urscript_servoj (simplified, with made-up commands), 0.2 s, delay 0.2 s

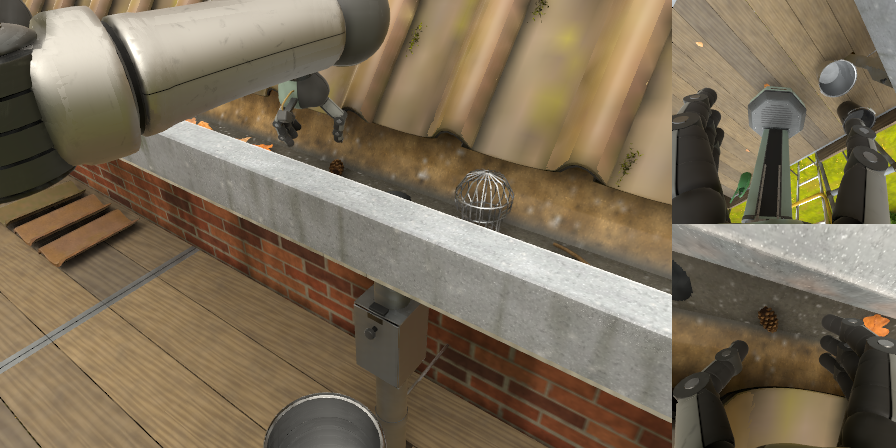R joints 89 58 -88 75 -76 -13 39, 649 -483 924, 29 -13 -95, 39 92 -1, 76, tips 0 -48 145, 23 46 146, 0 46 146, -23 46 146. L joints 130 -3 -122 77 -66 46 -101, 559 -27 1086, 0 0 -100, 0 -100 0, 126, tips 0 76 145, 23 -74 147, 0 -74 147, -23 -74 147. Torso joints 708. Camera -295 -461 1352, 82 -4 -57, -9 -99 -6
right: servoj([1.5533, 1.0093, -1.5419, 1.3171, -1.3302, -0.2284, 0.6762])
right: rq_move(102)
right: set_thumb([0.000, -0.048, 0.145])
right: set_index([0.023, 0.046, 0.146])
right: set_middle([0.000, 0.046, 0.146])
right: set_ring([-0.023, 0.046, 0.146])
left: servoj([2.2704, -0.0474, -2.1365, 1.3520, -1.1444, 0.8055, -1.7701])
left: rq_move(0)
left: set_thumb([0.000, 0.076, 0.145])
left: set_index([0.023, -0.074, 0.147])
left: set_middle([0.000, -0.074, 0.147])
left: set_ring([-0.023, -0.074, 0.147])
set_torso([0.708])

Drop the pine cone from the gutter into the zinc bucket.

right: servoj([1.4603, 0.9551, -1.5658, 1.1729, -1.1976, -0.2247, 0.5812])
right: rq_move(100)
left: servoj([2.2709, -0.0460, -2.1354, 1.3542, -1.1449, 0.8048, -1.7692])
